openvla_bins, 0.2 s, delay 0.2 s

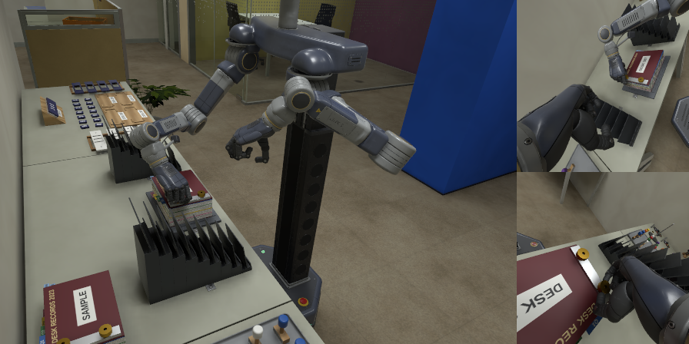R -260 99 1214, -6 87 50, 82 33 -46, 12, tips 17 27 106, 18 64 108, 7 44 73, -10 40 66, -22 39 59. L -29 -25 1009, -7 86 50, 99 12 -7, 23, tips 17 -20 106, 17 -73 108, 6 -43 74, -10 -40 66, -21 -39 60. Base. Camera 795, 6 -87 -49

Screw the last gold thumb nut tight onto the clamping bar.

128 128 128 124 189 163 0 128 129 128 128 127 128 128 128 126 128 128 126 128 128 127 128 128 128 128 128 128 61 128 128 128 128 128 128 128 128 128 128 128 128 128 128 128 128 128 128
